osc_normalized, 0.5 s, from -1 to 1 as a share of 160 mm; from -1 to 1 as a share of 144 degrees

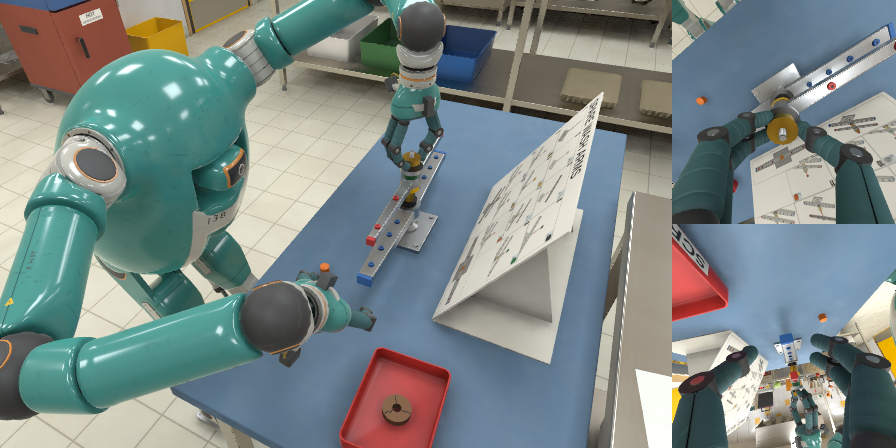R 504 -193 112, -4 72 -70, -99 8 15, 58, tips 0 -38 146, 12 37 146, -12 37 147. L 504 119 179, 1 1 -100, 60 80 1, 23, tips 0 21 145, 12 -19 146, -12 -21 146. Base. Camera 716 -601 663, -35 67 -66, 90 43 -4

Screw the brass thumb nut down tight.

[0.000, 0.000, 0.000, 0.000, 0.000, 0.000, 0.09, 0.000, 0.000, 0.000, 0.000, 0.000, 0.000, 0.000, 0.000, 0.000, 0.006, -0.008, -0.004, 0.003, 0.002, -0.440, 0.87, 0.000, 0.034, 0.017, 0.000, -0.022, 0.013, 0.000, -0.018, 0.013, 0.000, 0.000, 0.000]
